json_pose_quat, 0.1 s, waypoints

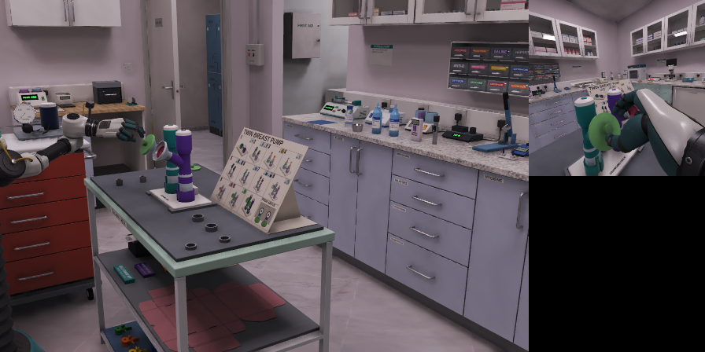R 456 -504 258, 73 -40 -56, -11 -87 48, 40, tips 14 19 124, 24 74 125, 7 74 125, -10 40 66, -21 39 60. Base. Camera -967 -1839 613, 84 48 -26, 49 -87 0
{"arm": {"position": [0.456, -0.504, 0.258], "rotation": [0.252, 0.881, 0.049, 0.398], "gripper": 0.040, "thumb": [0.014, 0.019, 0.124], "index": [0.024, 0.074, 0.125], "middle": [0.007, 0.074, 0.125], "ring": [-0.010, 0.040, 0.066], "little": [-0.021, 0.039, 0.060]}, "base": [0.000, 0.000, 0.000]}

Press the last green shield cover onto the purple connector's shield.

{"arm": {"position": [0.441, -0.497, 0.288], "rotation": [0.254, 0.881, 0.051, 0.395], "thumb": [0.015, 0.019, 0.124], "little": [-0.021, 0.039, 0.058]}}
